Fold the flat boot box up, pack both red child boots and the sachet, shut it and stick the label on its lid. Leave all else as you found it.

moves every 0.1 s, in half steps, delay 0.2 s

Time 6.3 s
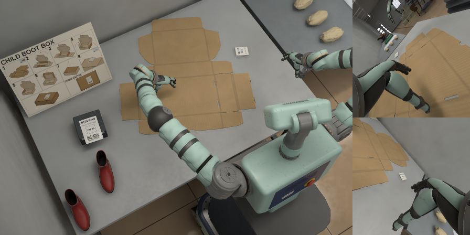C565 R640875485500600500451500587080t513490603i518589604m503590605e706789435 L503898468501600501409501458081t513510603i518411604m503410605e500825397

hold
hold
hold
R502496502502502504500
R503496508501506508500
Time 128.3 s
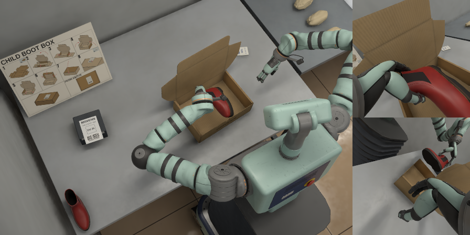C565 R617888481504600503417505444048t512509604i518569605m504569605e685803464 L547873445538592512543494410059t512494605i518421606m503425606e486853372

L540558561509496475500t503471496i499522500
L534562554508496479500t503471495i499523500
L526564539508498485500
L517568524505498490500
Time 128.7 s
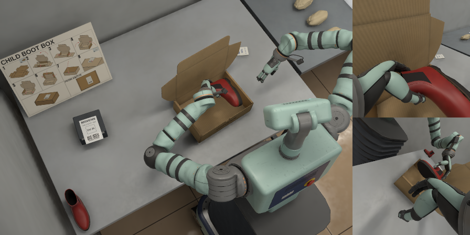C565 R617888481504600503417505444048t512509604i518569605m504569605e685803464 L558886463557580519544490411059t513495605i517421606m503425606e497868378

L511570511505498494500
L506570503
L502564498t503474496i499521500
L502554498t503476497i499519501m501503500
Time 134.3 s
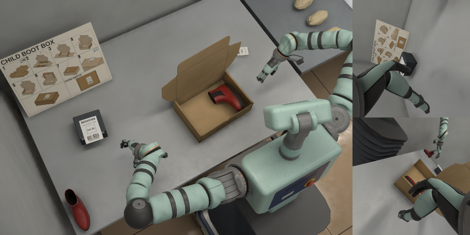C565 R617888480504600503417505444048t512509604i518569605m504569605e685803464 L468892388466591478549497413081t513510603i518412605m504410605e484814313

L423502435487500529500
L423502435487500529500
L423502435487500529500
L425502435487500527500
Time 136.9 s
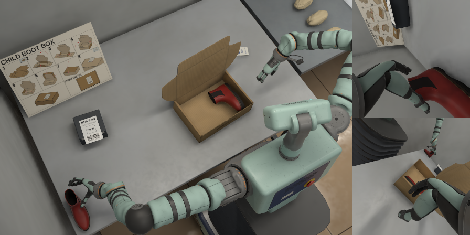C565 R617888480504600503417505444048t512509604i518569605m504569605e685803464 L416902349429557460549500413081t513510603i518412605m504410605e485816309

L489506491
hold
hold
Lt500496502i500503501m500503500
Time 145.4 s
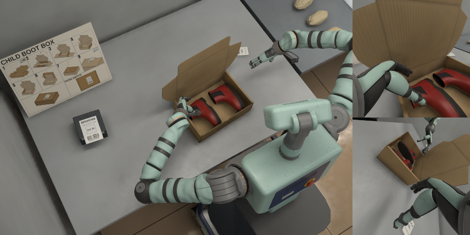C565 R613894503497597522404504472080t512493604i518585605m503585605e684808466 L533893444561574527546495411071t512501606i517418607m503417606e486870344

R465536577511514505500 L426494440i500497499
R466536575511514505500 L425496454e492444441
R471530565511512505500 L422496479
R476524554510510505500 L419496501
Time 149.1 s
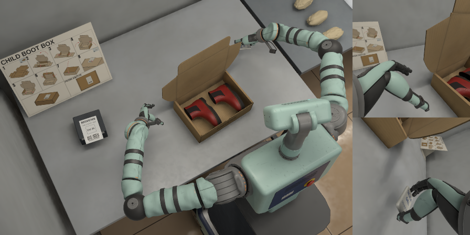C565 R599905536494592538400497492056t512504605i518575605m503572605e666828475 L495888433561574527546494411081t512508604i518415606m503414606e480850326

hold
R500496498
R500496496
R503494488
R507490477498500500500
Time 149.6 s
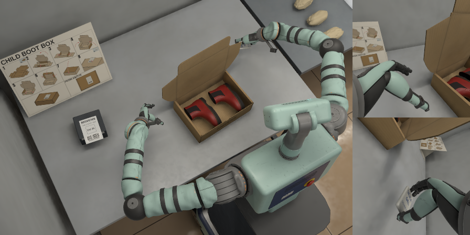C565 R599904535494592538400497492056t512504605i518575605m503572605e666827475 L495888433561574527546494411081t512508604i518415606m503414606e480850326

R511484457498502502500
R515478439496504502500
R518472424494506499500t501507500i499493500
R520470410494508499500
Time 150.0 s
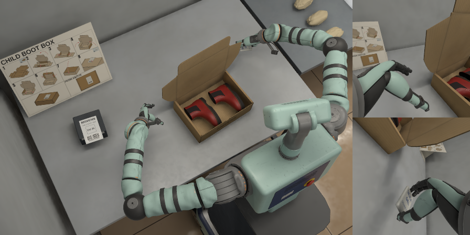C565 R600903532494593537400497492056t512504605i518575605m503572605e670823474 L495888433561574527546494411081t512508604i518415606m503414606e480850326

R520470406494508501500
R520470406494506501500
R517472417494506499500
R514476429494506499500
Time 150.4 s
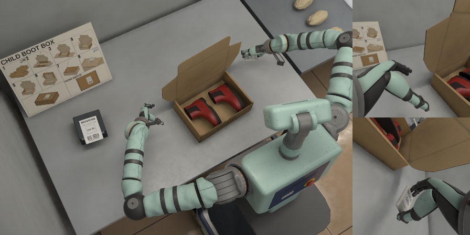C565 R605897512496594534400496498056t513505605i518575605m503572605e676807469 L495888433561574527546494411081t512508604i518415606m503414606e480850326

R509480433494506501500e506466483
R496480427492510501500e507478487
R482484422490512499500e495484493
R462490423486514500500e473490505
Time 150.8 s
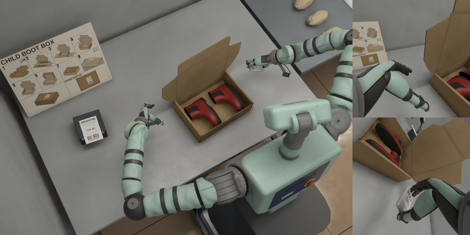C565 R608892495496595531400495503055t513505605i518575605m503572605e678796464 L495888433561574527546494411081t512508604i518415606m503414606e480851326

R443496429484518502500e458504518
R433498432484520502500e451518523
R429500432484522502500e441520524
R427502434484522502500e425518522
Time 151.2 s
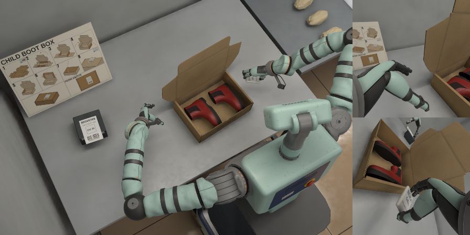C565 R600890478499598522401495515055t513505605i518574605m503572605e673794465 L495888433561574527546494411081t512508604i518415606m503414606e480850326

R427500434486520502500e416514517
R431504436486520502500e416516513
R436510441486518502500e421522509
R449524452488514503500e427530506
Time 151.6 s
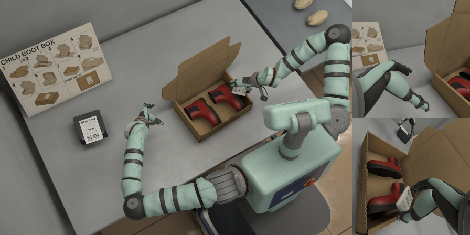C565 R584891463501599511405498531055t513505605i518574605m503572605e657797469 L495888433561574527546494411081t512508604i518415606m503414606e480850326

R465540466492510503500
R482556482496506504500
R493566491
R500568498
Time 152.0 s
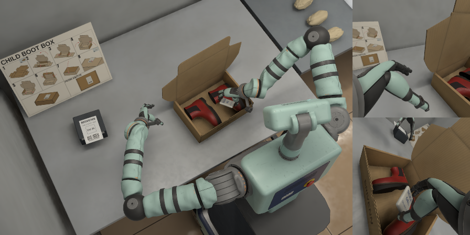C565 R572897452501600501409500542055t513505605i518574605m503572605e641804470 L494888433561574527546494411081t512508604i518415606m503414606e480851326

R502564498e489560509
R502552498e486548502
R502538498t500505500i500496500
R504520498t500501500i500499500
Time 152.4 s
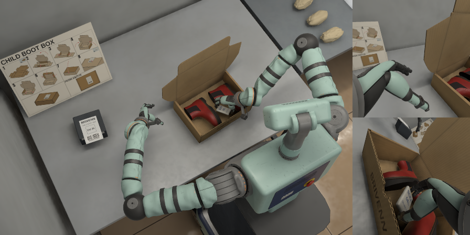C565 R571912451500600500410500543055t513505605i518574605m503572605e638819473 L495888433561574527546494411081t512508604i518415606m503414606e480850326

Rt500499500i500501500m500501500
Rt500499500i500502500m500502500
Rt500497500i500504500m500505500
Rt500492500i500508500m500511500
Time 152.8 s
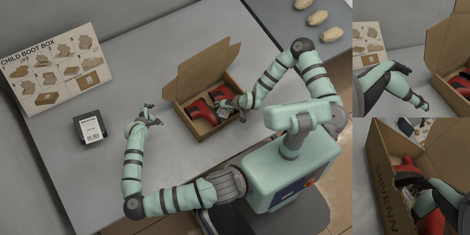C565 R571918451500600501410499543057t513504604i518575605m503572605e637824473 L495888433561574527546494411081t512508604i518415606m503414606e480850326

Ri500506500m500511500 L502496498
Rm500506500
Rm500501500
hold
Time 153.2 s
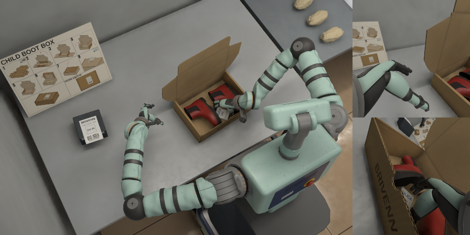C565 R571918451500600501410500543071t512498605i518582605m503581605e637824473 L494888433561574527546494411081t512508604i518415606m503414606e480850326

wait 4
R504498500
hold
hold
R502492498
R502470498
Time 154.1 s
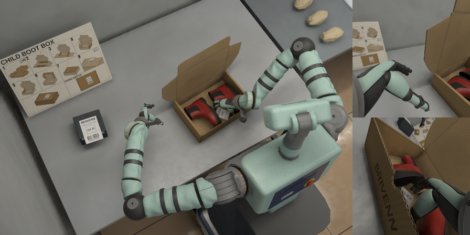C565 R571918451500600501410500543074t512496604i518582605m503583605e637824474 L495888433561574527546494411081t512508604i518415606m503414606e480850326

R502444500
R502426498
R502416498e509420487
R502416498e508416483
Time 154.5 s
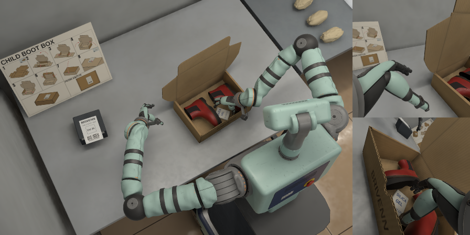C565 R571910452500600501410499543074t512496604i518582605m503583605e638819473 L494888433561574527546494411081t512508604i518415606m503414606e480850326

R502424498t500503500i500497500m500497500
R502444500t500509500i500492500m500491500
R502462500t500512500i500488500m500488500
R504482500t500511500i500489500m500488500
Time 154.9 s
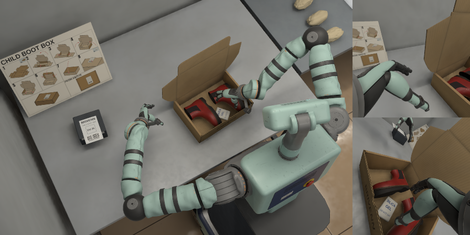C565 R571893451500600501410499543071t513498605i518581605m503581605e641802470 L494888433561574527546494411081t512508604i518415606m503414606e480851326

R502492498t500511500i500489500m500488500
R502498498t500511500i500488500m500488500
Rt500511500i500493500m500495500
Rt500503500i500494500m500495500
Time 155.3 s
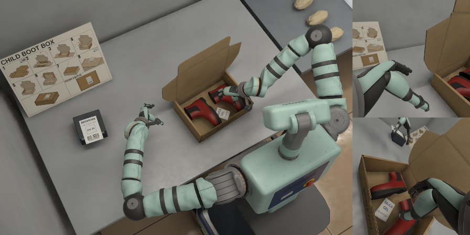C565 R571890451500600501410500543043t513511605i518567606m503566605e642798468 L495888433561574527546494411081t512508604i518415606m503414606e480851326

Rt500503500m500497500
Rm500499500 B496501500
Rt501507499i500495499m500498500 B485505500
Rt500501500i500499500m500499500 B471511500
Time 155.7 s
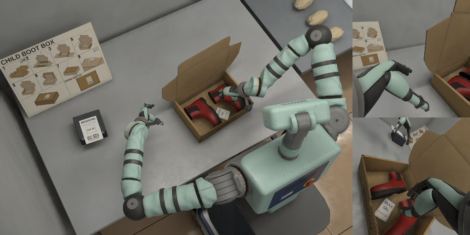C565 R571890451500600501410500543029t513518605i518559606m503560605e642798468 L495888433561574527546494411081t512508604i518415606m503414606e480851326

Rt500501500 B459516500
Ri500502500 B452518500
B451518500
B455517500
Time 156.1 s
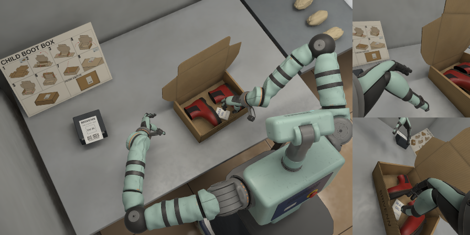C565 R573890437500600500410500543025t513521605i518558605m503559605e644798456 L497888418561574527546494411081t512508604i518415606m503414606e482850313

B465513500
B479508501
hold
hold
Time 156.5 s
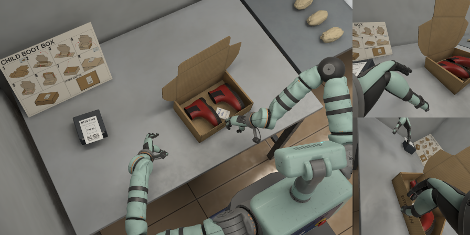C565 R576889417500600501410499543025t513520605i518558605m503559605e647798436 L500888399561574528546495411081t512508604i518415606m503414606e485851294

hold
hold
hold
hold
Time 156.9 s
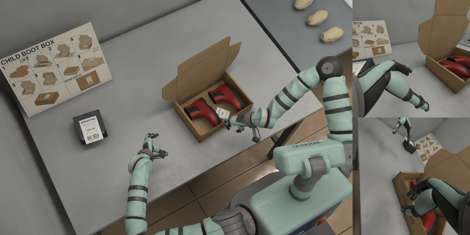C565 R576890418500600500410500543025t513520605i518559605m503559605e647798434 L499889399561574527546494411081t512508604i518415606m503414606e485851292

hold
hold
hold
hold
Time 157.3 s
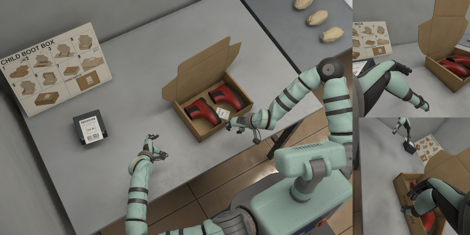C565 R576890416500600501410499543025t513520605i518559605m503559605e647798434 L500888398561574527546495411081t512508604i518415606m503414606e485851291

R502496498
R492492499500502502500
R475486507497504508500e499516506
R454476517493506511500e510532515
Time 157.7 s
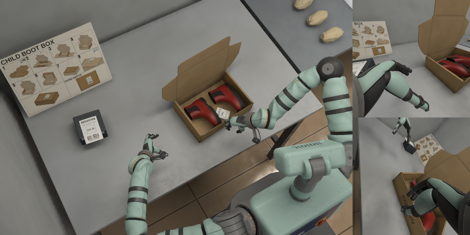C565 R576890417500600501410500543025t513520605i518559605m503559605e647798434 L500888398561574527546494411081t512508604i518415606m503414606e485851291

R438462529488512517500e516544520
R427448542483516522500e518552520
R423430558479520528500e522562521
R429416579472526533500e526568519
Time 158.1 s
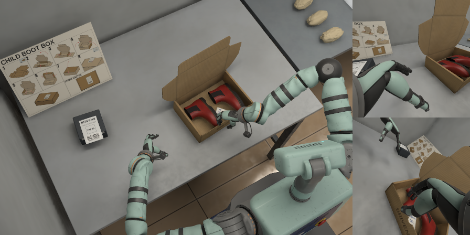C565 R563884421490599494413494550025t513520605i518559605m503559605e648804436 L500888398561574527546494411081t512508604i518415606m503414606e485851291

R446404605468530537500e532576518
R471398632465534540500e539582514
R505398655463538544500e545582509
R542404672463538546500e548576503
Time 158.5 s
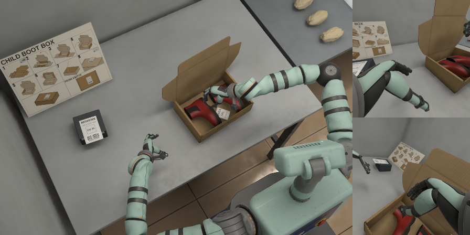C565 R548865440465591477427489568025t513520605i518559605m503559605e654817440 L500888398561574527546494411081t512508604i518415606m503414606e485851291

R577420677463540548500e551574497
R606436673467540547500e549568493
R627452661471538545500e547558489
R635470642478534540500e544550487
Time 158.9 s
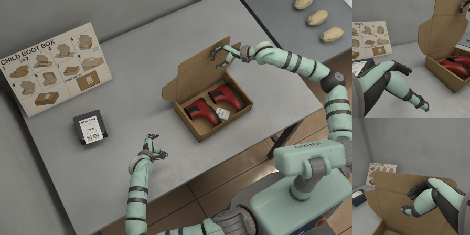C565 R557845477430564469453492588025t513520605i518559605m503558605e664833441 L500888398561574527546494411081t512508604i518415606m503414606e485851291

R628484615482532534500e536540488
R607494584487526527500e527532489
R578494555492518519500
R545496527497510510500
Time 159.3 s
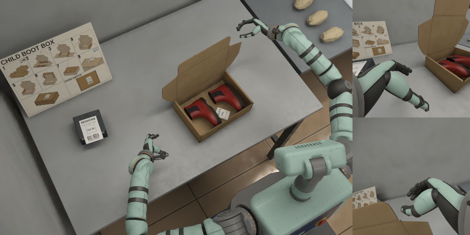C565 R584839507410537479477499597025t513520605i518558605m503558605e674843439 L500888398561574527546494411081t512508604i518415606m503414606e485851291

hold
hold
hold
hold
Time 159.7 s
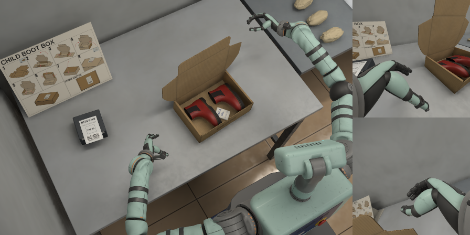C565 R592839512406531484483500599025t513520605i518558605m503558605e678846438 L500888398561574527546494411081t512508604i518415606m503414606e485851291

hold
R500496496
hold
hold
R500506496 L499494506502498498500
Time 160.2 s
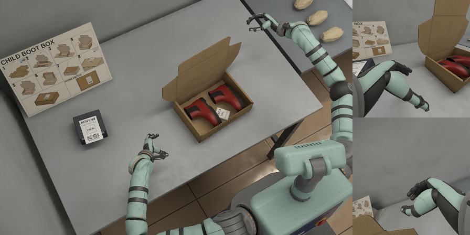C565 R591839512406531484483500599025t513520605i518558605m503558605e678846438 L500888398561574527546494411081t512508604i518415606m503414606e485851291

R500516496 L498488514504494496500t500496501i500500499m500502500
R502532498 L499480528509488493500t500490501i500505500m500507500
R502546498500500502500 L497474542511482491500t500487500i500509499m500511499
R502560498 L496468554513478487500i500506499m500511500
